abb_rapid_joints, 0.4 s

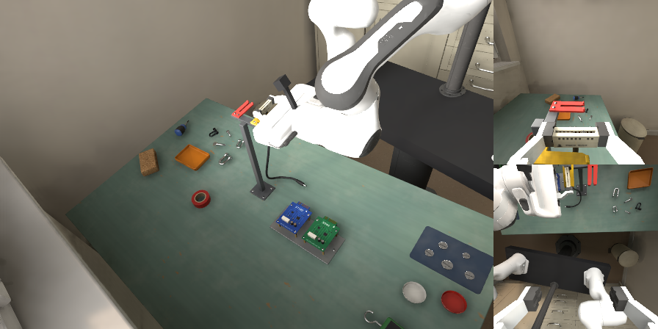R joints 18 -24 4 105 5 92 -167, 447 -177 536, 7 10 -99, 16 -98 -9, 80. L joints 67 22 -39 110 128 64 -131, 623 -107 323, 24 -97 0, -97 -24 0, 45. Camera 962 443 837, -27 -62 -74, -78 59 -21
T_ROB_R: MoveAbsJ [18.4,-23.5,3.7,105.2,5.2,92.3,-166.6], vmax, fine, tool0;
T_ROB_R: g_MoveTo 80.0;
T_ROB_L: MoveAbsJ [66.7,22.1,-39.5,109.7,128.1,64.1,-130.7], vmax, fine, tool0;
T_ROB_L: g_MoveTo 44.6;

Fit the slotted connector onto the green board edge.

T_ROB_L: MoveAbsJ [72.3,11.0,-38.5,118.3,127.1,50.6,-131.2], vmax, fine, tool0;
T_ROB_L: g_MoveTo 34.4;
